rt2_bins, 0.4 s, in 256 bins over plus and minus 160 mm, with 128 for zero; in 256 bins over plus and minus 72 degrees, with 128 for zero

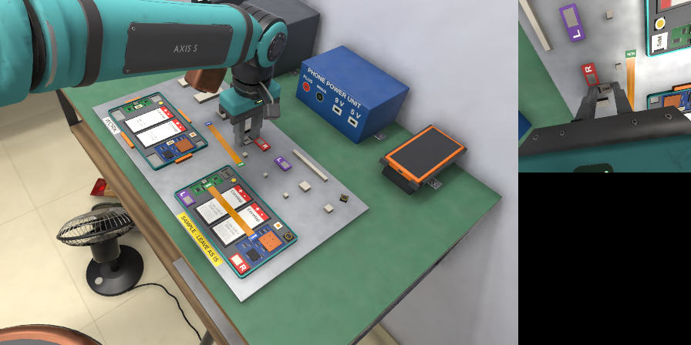R 638 334 22, 0 0 -100, -96 -28 0, 30. Camera 409 -185 561, 30 59 -75, 93 -37 8

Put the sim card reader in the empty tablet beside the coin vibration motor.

0 128 128 128 128 128 128 212
